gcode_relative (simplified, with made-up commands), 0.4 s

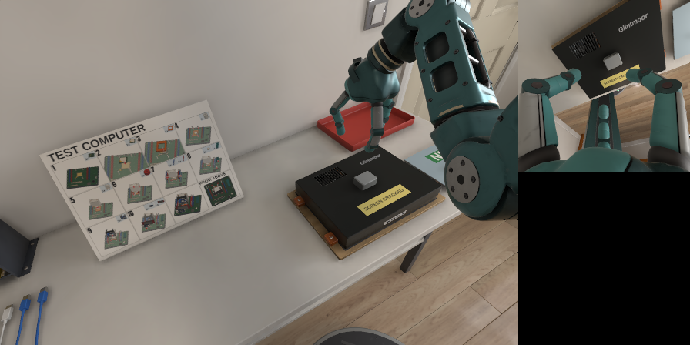R 405 157 220, 0 0 -100, -21 -98 0, 77, tips 0 -47 152, 41 23 152, -41 23 152. Base. Camera -101 190 559, 67 32 -67, 31 -94 -13

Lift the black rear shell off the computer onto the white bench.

G91 G1 X-0.5 Y0.6 Z0.2 A0.0 B0.0 C0.0 S77.2
M100 (base) 0.0 0.0 -4.0
